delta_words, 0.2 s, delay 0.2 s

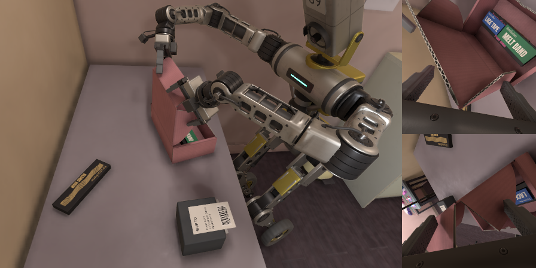R -84 454 759, 2 71 -71, 8 70 71, 108. L -8 454 588, -51 71 49, 58 70 -41, 108. Base. Camera 676, 8 69 72, 99 -12 0

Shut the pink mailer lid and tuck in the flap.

R right 1 up 1 near 1 tipaway 0 close 1 L right 1 up 1 away 2 tipaway 0 close 1
